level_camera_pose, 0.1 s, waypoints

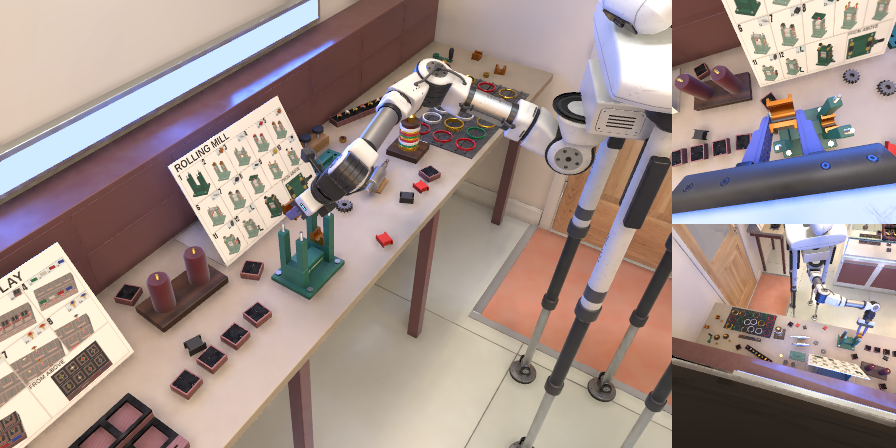R -88 876 1043, -51 77 39, 60 -1 80, 31. Base. Camera 1110, 0 66 75, 100 0 0
R478719511449577539560499580031 B500500500

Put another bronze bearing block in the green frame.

R476720505448577538558499582000
